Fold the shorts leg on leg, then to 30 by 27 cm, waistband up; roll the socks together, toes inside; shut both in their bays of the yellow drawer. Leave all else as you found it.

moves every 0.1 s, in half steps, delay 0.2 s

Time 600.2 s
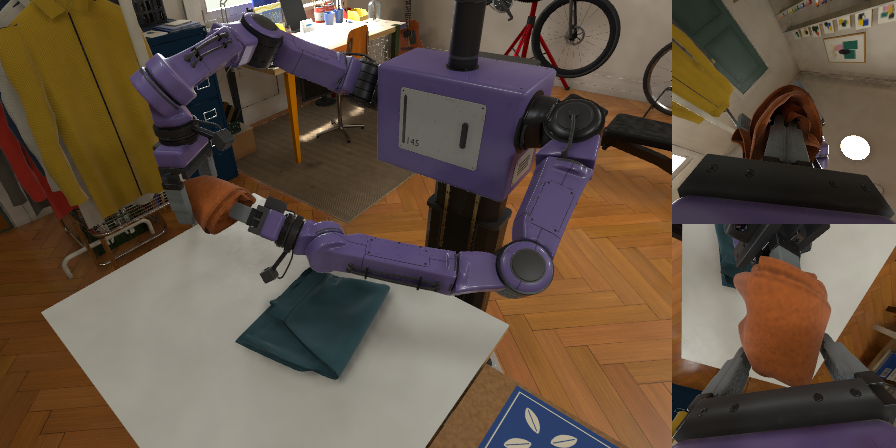C537 R434604409500600500482500402094e456554490 L441599405409463519512433426004e574628383

L500500500456484505500
L500498500454484505500
L500500502454484505500
L500500502456484505500
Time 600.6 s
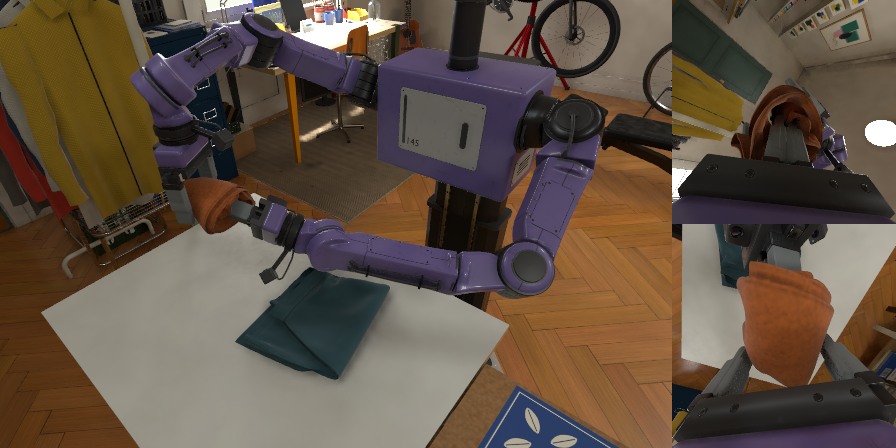C537 R434604409500600500482500402094e456554490 L441599404408466520519418446004e574628383

L500500500456484503500
L500498500456484505500
L500498500456484505500
L502500500456484505500
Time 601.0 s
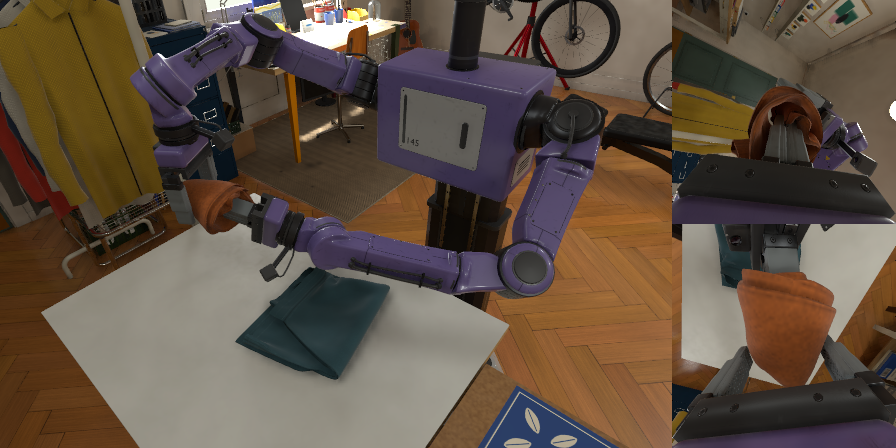C537 R434604409500600500482500402094e456554490 L441599405407468520525408469004e575629384

L502500500456484505500
L500500500456484505500
L500500500458484503500
L500500500460486503500
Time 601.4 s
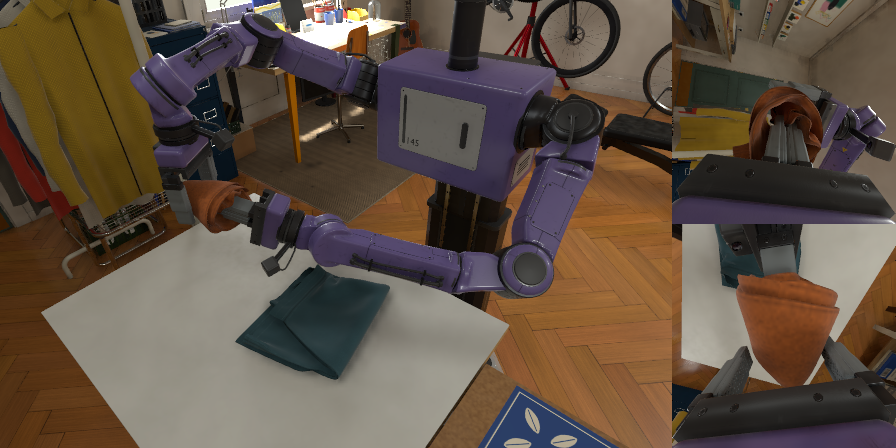C537 R434604409500600500482500402094e456554490 L441599405406471519529404495004e575630385

L500500500466488504500
L500500498474490502500
L500500498484494501500
hold
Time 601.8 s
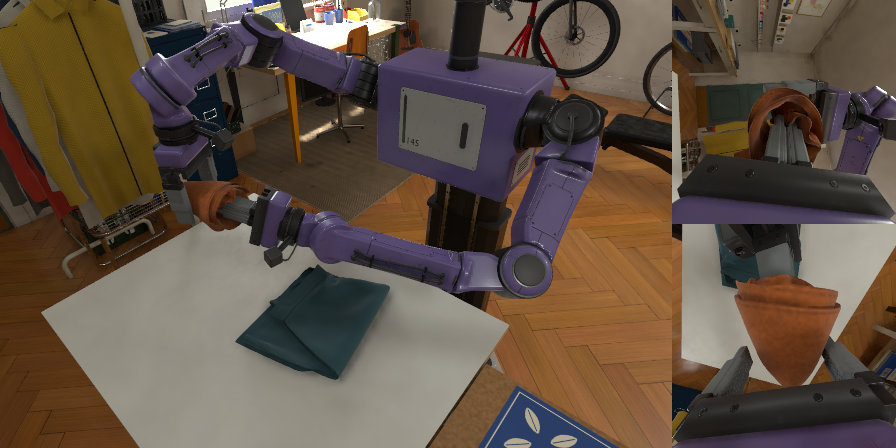C537 R434604409500600500482500402094e456554490 L441599405406472518530406515004e575631385

hold
hold
hold
R500500500500500500486
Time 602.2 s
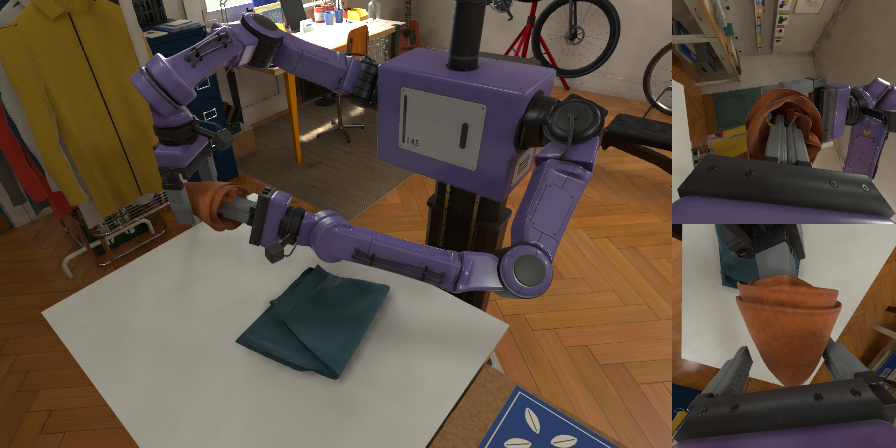C537 R434604409500600500482500402094e456554490 L441599404405473518530407522004e575631385

R500502496500500500468
R498502494
R499504492500500500490
R499502492500500502490
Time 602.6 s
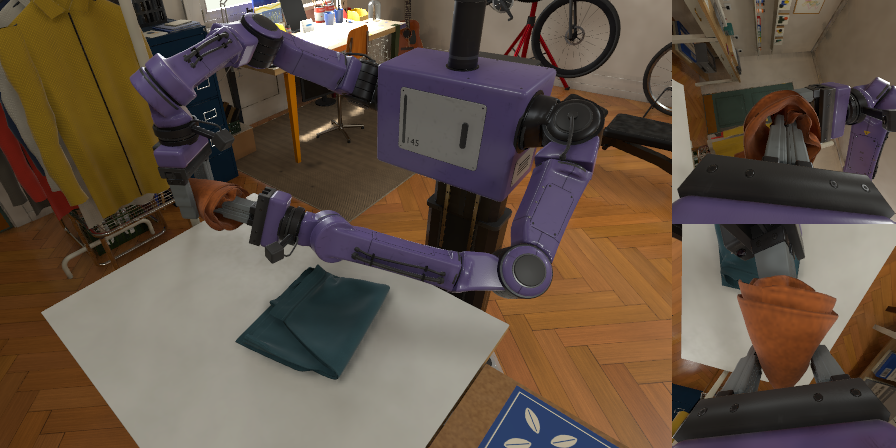C537 R434604408500600500482500402062e456554490 L441599404405473518530407522004e575631385

R500502494500500502490
R500502496500500500490
hold
R502500500500500500503
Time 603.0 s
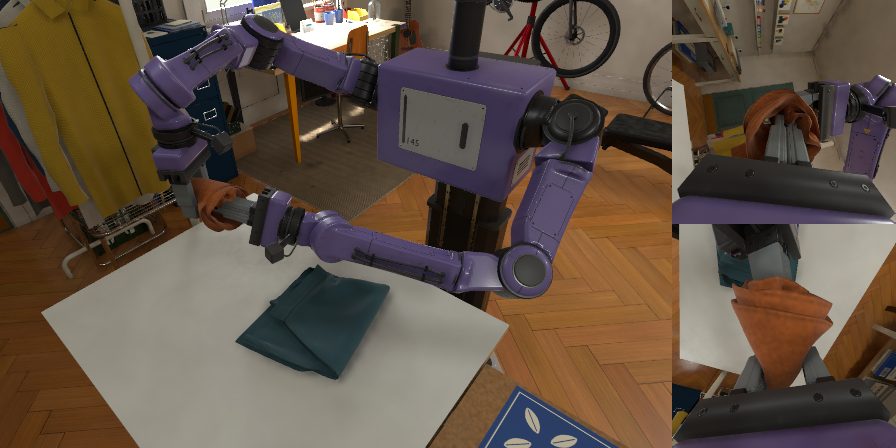C537 R433605407500600500482500402042e456554488 L441599404405473518530407522004e575631385

hold
hold
R500500500500500500497
R500500500
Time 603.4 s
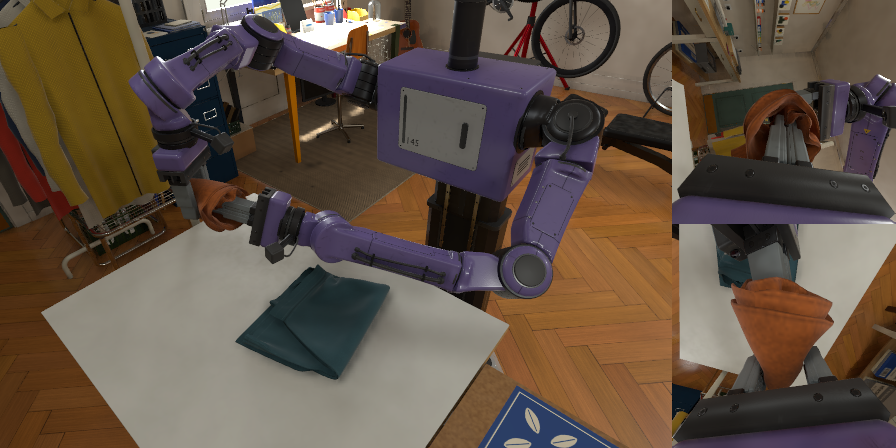C537 R433605407500600500482500402046e456554488 L441599404405473518530407522004e575631385

hold
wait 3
R502500500500500500503 L500500502508502499500
L500500500518504497500
L500500500534508494500
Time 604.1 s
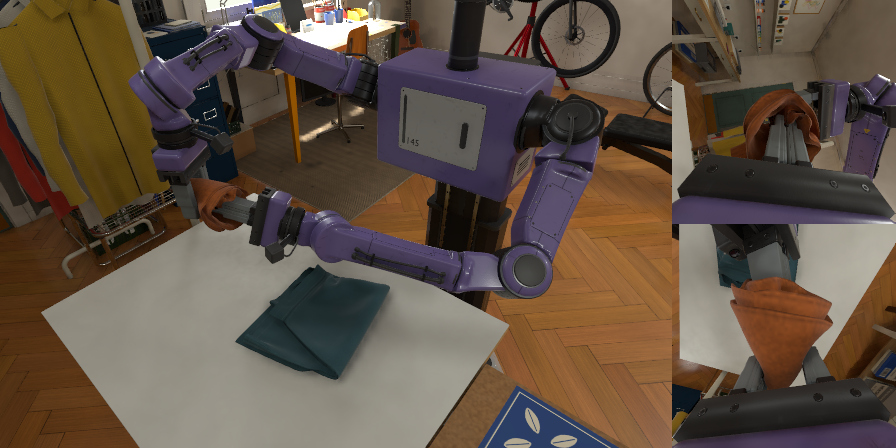C537 R433605407500600500482500402043e456554488 L441599404405473518530407522004e575631385

R500500500500500500497 L500500500547514493500
L500500502559516490500
L500500500565520488500
L500500500571520487500
